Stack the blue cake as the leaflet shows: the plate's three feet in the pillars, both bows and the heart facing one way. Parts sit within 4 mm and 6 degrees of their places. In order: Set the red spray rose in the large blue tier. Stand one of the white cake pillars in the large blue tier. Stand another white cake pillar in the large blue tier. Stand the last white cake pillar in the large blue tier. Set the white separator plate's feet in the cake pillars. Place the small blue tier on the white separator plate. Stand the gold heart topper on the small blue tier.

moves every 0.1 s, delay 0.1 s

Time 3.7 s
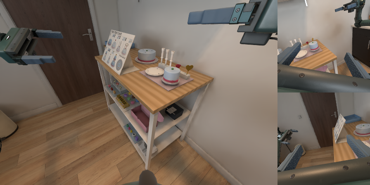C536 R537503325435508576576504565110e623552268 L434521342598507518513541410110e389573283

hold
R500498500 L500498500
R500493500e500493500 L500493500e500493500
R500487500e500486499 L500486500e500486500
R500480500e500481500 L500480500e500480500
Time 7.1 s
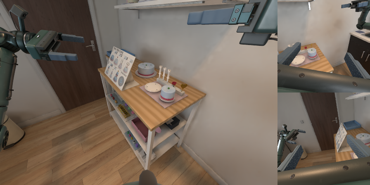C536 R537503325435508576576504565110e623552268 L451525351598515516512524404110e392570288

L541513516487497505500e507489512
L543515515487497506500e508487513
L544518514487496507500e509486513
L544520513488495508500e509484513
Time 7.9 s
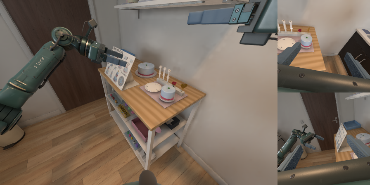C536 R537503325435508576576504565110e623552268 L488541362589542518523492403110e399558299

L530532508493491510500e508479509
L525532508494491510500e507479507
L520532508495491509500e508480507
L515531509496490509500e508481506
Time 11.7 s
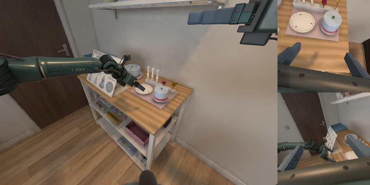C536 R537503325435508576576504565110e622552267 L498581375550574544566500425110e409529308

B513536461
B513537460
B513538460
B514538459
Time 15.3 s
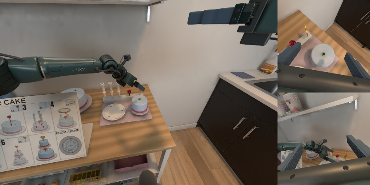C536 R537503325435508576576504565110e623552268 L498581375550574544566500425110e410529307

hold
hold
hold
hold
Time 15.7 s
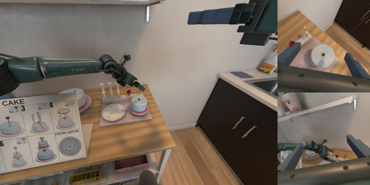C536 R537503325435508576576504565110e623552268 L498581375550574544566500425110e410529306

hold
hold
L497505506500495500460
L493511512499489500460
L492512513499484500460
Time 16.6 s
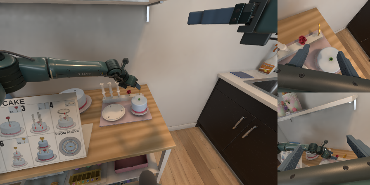C536 R537503325435508576576504565110e623552268 L493588383532576557588500452060e416528309

L490510511498481500500
L490509510499481500500
L490509510499481501500e517499505
L491510510499481501500
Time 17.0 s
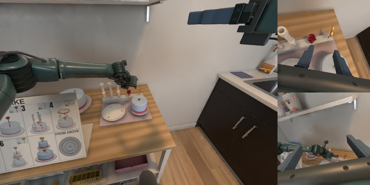C536 R537503325435508576576504565110e623552268 L489592387517577562597499475048e420529310

L491510510499481500500
L492512510498481500500
L493514511498482501500
L495516512499488501500
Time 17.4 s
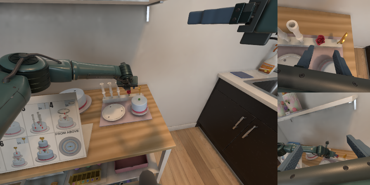C536 R537503325435508576576504565110e623552268 L485597392496579562600500506048e431532313

L497517512500495500500
L498510508
L500503503500500500500
hold
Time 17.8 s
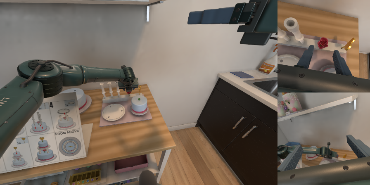C536 R537503325435508576576504565110e623552268 L484601396493579561599500511048e434535314

hold
L498511506500500500497
L497521513
L497527518499500501500
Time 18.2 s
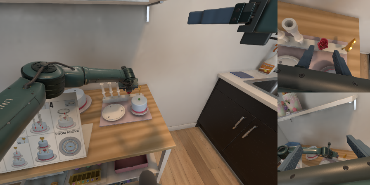C536 R537503325435508576576504565110e623552268 L484604398493579561599500511045e435537314

L498525519
L498521516
L498516512
L499509507
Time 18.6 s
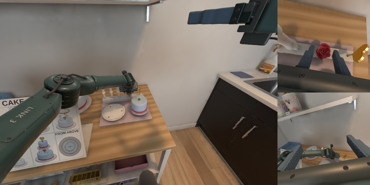C536 R537503325435508576576504565110e623552268 L483614405492579560599501511045e443546314

L500504503
hold
hold
L500499500500500500497
L500499500500500500496
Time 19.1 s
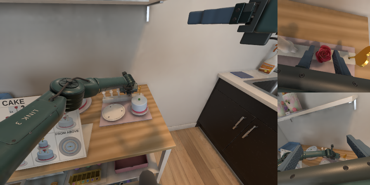C536 R537503325435508576576504565110e623552268 L483616406493579561599501511045e445549314

L500500500
L500500500500500500497
hold
L500500500500500500497
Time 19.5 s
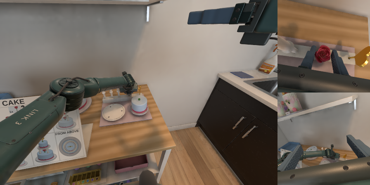C536 R537503325435508576576504565110e623552268 L483616406493579561599501511038e445549314

hold
hold
hold
hold
L500488499
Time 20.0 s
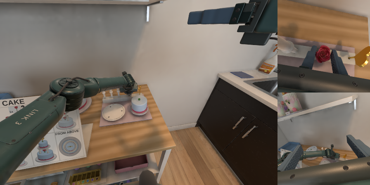C536 R537503325435508576576504565110e623552268 L483616406493579561599501511036e445549314

L500476499
L499474498501500500497
L497481496500500500496
L492486488500499500509
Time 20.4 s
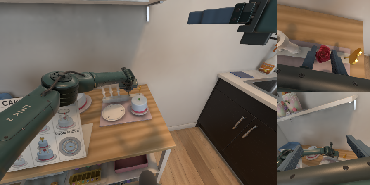C536 R537503325435508576576504565110e623552268 L482607405493579561599501511034e441543315

L485487478500498500497
L477484468500495500496e462472494
L471481463499491499509
L467479461498489500497
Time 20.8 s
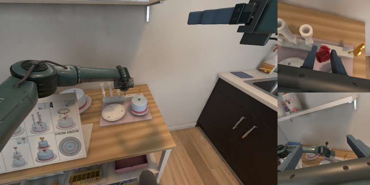C536 R537503325435508576576504565110e623552268 L473600393489579560598500518033e426532312

L465477463498488500500
L462475466499487500496
L460474469499486500509
L458473473499486500500
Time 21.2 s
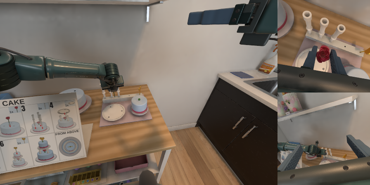C536 R537503325435508576576504565110e623552268 L457589378478580556593501536032e410524305

L457472477498487500497e472483479
L454473483498487500509e474486479
L451476489499487500500e476491480
L448482497499487500500e479495482
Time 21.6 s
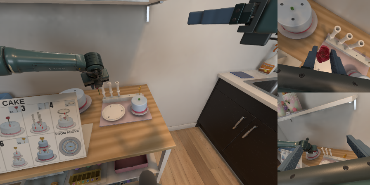C536 R537503325435508576576504565110e623552268 L438578371468581550585501553032e398518296

L446488505499487501500
L447498513499487501500
L450507519499487500500
L454516524499487500500
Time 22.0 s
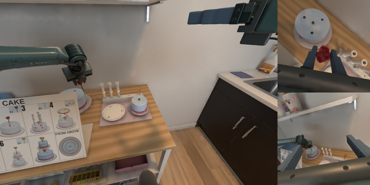C536 R537503325435508576576504565110e623552268 L415576375459581541573502568032e393520293

L458522526499488501500
L464525526500491501500
L471524524501494500500
L480518517
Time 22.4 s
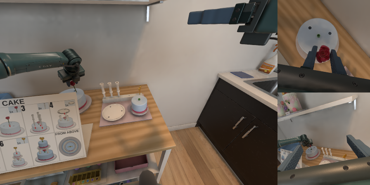C536 R537503325435508576576504565110e623552268 L401585385453581534563503578032e396525297

L489511511
L495504505
hold
hold
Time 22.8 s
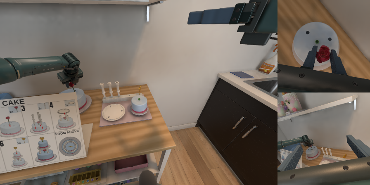C536 R537503325435508576576504565110e623552268 L396589389453581535562502578032e399529300

hold
L489501503499500500500
L478502505
L472502505
L473502504
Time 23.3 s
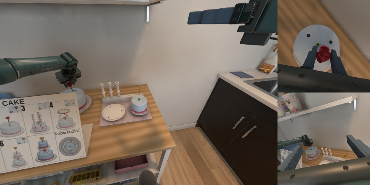C536 R537503325435508576576504565110e623552268 L390589390453582534562503578032e398531300

L481504503
L491507502
L497509501
L500511500
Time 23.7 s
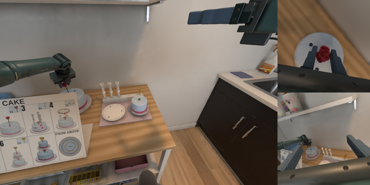C536 R537503325435508576576504565110e623552268 L383591392453582534562503578032e398532300

L500512500
L500513500e503501503
L500515500e503504504
L500517500
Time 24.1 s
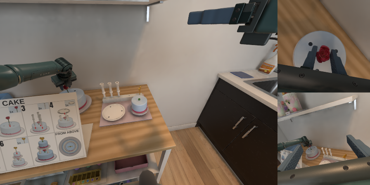C536 R537503325435508576576504565110e623552268 L383597392453582534562503578032e399535301

L500518500
L500515500
L501509500
hold
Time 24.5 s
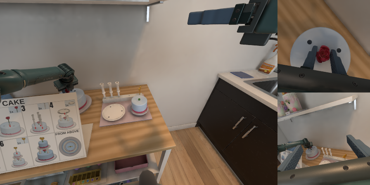C536 R537503325435508576576504565110e623552268 L383604392453582534562503578032e399538301

hold
hold
L500501500499500500518
hold
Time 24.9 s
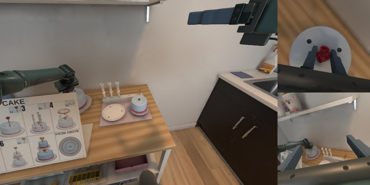C536 R537503325435508576576504565110e623552268 L383604392453582534562503578033e399538301

L500500500
hold
L502495498
L507486495
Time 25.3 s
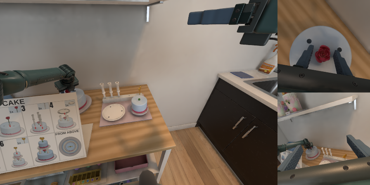C536 R537503325435508576576504565110e623552268 L384604391453582533562504578050e399537301

L512481493501500500497
L513482494
L517484497500502501496
L528482500501504501500
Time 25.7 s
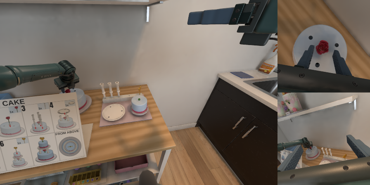C536 R537503325435508576576504565110e623552268 L388597389453581534562503578046e397533299

L539480502502508501497
L546479503503512501500
L550483503504514502497e505486500
L552487503504515502500e508488503
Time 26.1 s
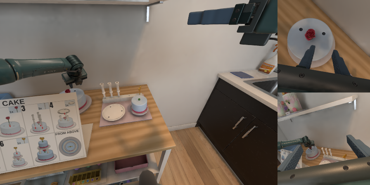C536 R537503325435508576576504565110e623552268 L408588390458578545574502567040e399527299

L552490503504515502497e510491505
L553493504504515502500e512494506
L553495503504515502500e513496507
L554497502504515502500e515497508
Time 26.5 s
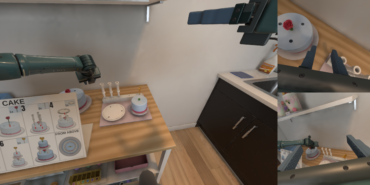C536 R537503325435508576576504565110e623552268 L431584391467574558587501549037e403524302

L555498502504515502500e517497509
L554498502504515502500e518498509
L552498502504513501500e519499509
L549499502503511501500e522501510
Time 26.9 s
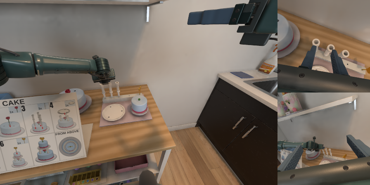C536 R537503325435508576576504565110e623552268 L451583391477570568595501531037e409523305

L540499503502508501500e522500509
L526501504
L513504506501501500500
L503508508
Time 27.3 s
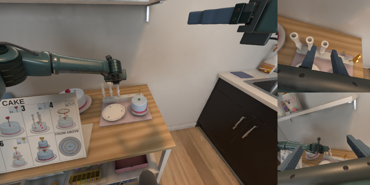C536 R537503325435508576576504565110e623552268 L466583393483568571597501522037e418523308

L499508508
hold
hold
hold
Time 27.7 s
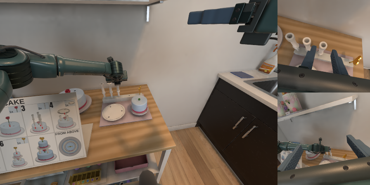C536 R537503325435508576576504565110e623552268 L466586395483568572598501522037e420525310

L498508505
L496516511500501499500
L495519515
L495517516
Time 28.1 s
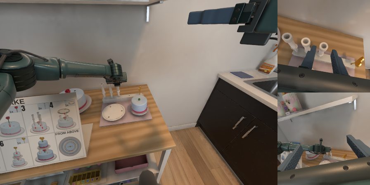C536 R537503325435508576576504565110e623552268 L465590398484568572598501521037e421528310

L497514514
L497512512
L499507507
L499503503
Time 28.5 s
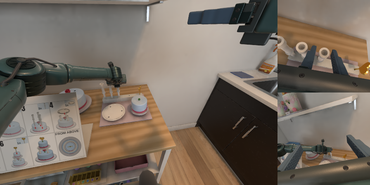C536 R537503325435508576576504565110e623552268 L464596404484568572598500521037e424533312

hold
hold
L500500500500500500463
hold
hold
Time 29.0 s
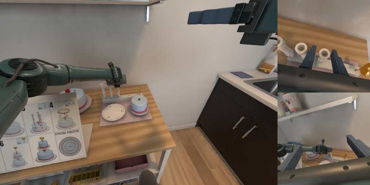C536 R537503325435508576576504565110e623552268 L464596404484568572598500521036e424534312

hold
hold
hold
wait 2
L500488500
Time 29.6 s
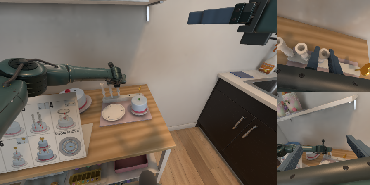C536 R537503325435508576576504565110e623552268 L464596404484568572598500521021e424534312

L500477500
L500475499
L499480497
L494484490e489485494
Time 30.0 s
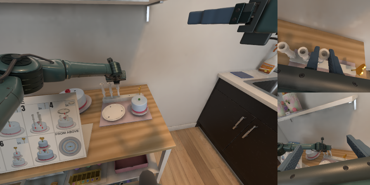C536 R537503325435508576576504565110e623552268 L464588404484568572598500521022e423529311

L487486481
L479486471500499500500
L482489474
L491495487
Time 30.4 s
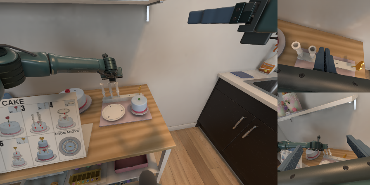C536 R537502325435508576576504565110e623552268 L457581395484568572598500522000e412523306

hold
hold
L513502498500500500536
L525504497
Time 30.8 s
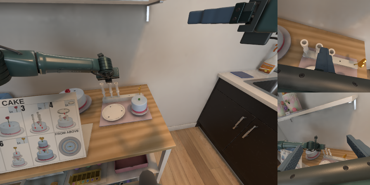C536 R537503325435508576576504565110e623552268 L457581393483568572598501522000e412523306

L527505498
L519505500
L508508505
L500510510
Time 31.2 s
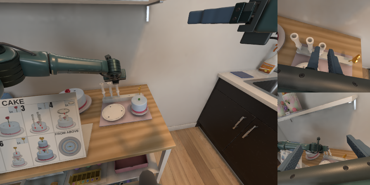C536 R537503325435508576576504565110e622552268 L466583392484568572598501522025e418524308

L499507508
hold
L500500500
hold
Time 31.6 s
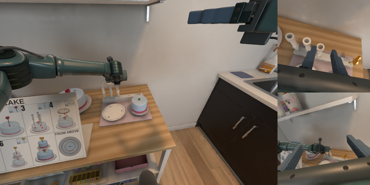C536 R537502325435508576576504565110e623552268 L466585395484568572598500522036e420526309

L499502500500500500497
L496509502502501498500
L492516504505501497500
L492518508504500497500
